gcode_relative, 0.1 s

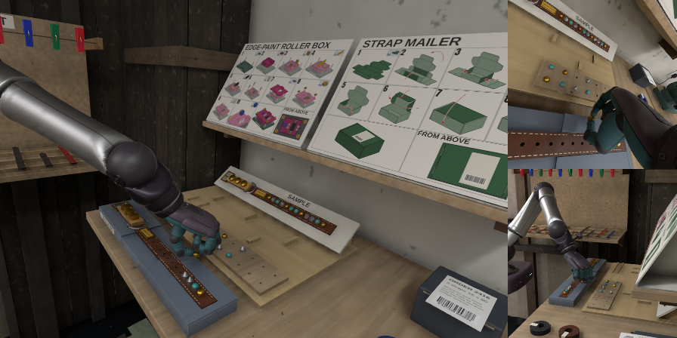R 507 -177 43, 1 0 -100, 90 -43 1, 3, tips 18 33 107, 18 56 109, 7 45 63, -10 42 56, -22 41 51. Base. Camera 207 -605 402, 69 66 -30, 71 -70 8

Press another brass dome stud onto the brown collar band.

G91 G1 X-7.4 Y-1.2 Z-1.7 A0.0 B0.0 C0.0 S0.0
